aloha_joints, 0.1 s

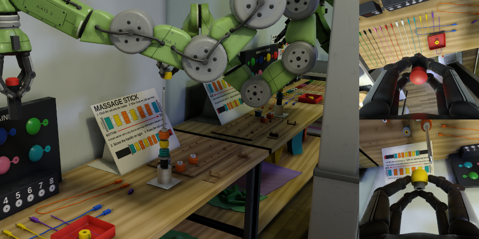R joints -8 -6 40 111 113 139 49, 544 -195 1149, 61 -15 -78, 23 97 -1, 30, tips 18 -22 146, 18 24 146, -18 4 146, -18 -7 146. L joints 27 42 56 19 109 161 153, 586 451 1189, 0 -1 -100, -33 -94 0, 0, tips 18 7 146, 18 -7 146, -18 -10 145, -18 5 145. Torso joints 812. Base. Camera -235 1155 1414, 45 -85 -28, -88 -47 0
[0.468, 0.742, 0.978, 0.327, 1.907, 2.803, 2.667, 0.00, 0.018, 0.007, 0.146, 0.018, -0.007, 0.146, -0.018, -0.010, 0.145, -0.018, 0.005, 0.145, -0.131, -0.097, 0.704, 1.939, 1.969, 2.420, 0.850, 0.24, 0.018, -0.022, 0.146, 0.018, 0.024, 0.146, -0.018, 0.004, 0.146, -0.018, -0.007, 0.146, 0.812, 0.000, 0.000, 0.000]

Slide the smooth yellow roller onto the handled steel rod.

[0.468, 0.742, 0.979, 0.326, 1.907, 2.803, 2.666, 0.00, 0.017, -0.003, 0.141, 0.024, 0.008, 0.138, -0.012, 0.003, 0.139, -0.014, -0.010, 0.137, -0.175, -0.098, 0.685, 1.942, 1.984, 2.413, 0.867, 0.13, 0.018, -0.014, 0.144, 0.018, 0.010, 0.143, -0.018, -0.008, 0.140, -0.018, 0.005, 0.141, 0.812, 0.000, 0.000, 0.000]
